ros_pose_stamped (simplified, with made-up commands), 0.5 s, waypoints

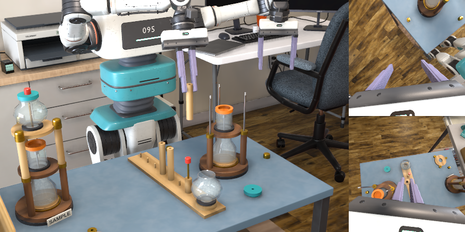R 570 -83 312, 40 -13 -91, -32 -95 0, 18. L 400 380 258, 0 1 -100, -55 -83 0, 100. Base. Camera 1709 -757 779, -81 44 -39, 49 87 -2
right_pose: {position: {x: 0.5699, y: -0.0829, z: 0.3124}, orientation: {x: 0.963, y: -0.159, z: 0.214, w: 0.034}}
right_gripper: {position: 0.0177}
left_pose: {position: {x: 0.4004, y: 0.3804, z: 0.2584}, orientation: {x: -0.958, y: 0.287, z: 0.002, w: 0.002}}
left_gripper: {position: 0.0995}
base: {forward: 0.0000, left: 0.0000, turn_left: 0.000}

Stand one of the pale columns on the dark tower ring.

right_pose: {position: {x: 0.5517, y: -0.0023, z: 0.3758}, orientation: {x: 0.963, y: -0.159, z: 0.215, w: 0.033}}
right_gripper: {position: 0.0098}
left_pose: {position: {x: 0.4004, y: 0.3805, z: 0.2585}, orientation: {x: -0.958, y: 0.287, z: 0.001, w: 0.001}}
base: {forward: -0.0002, left: -0.0001, turn_left: 0.000}
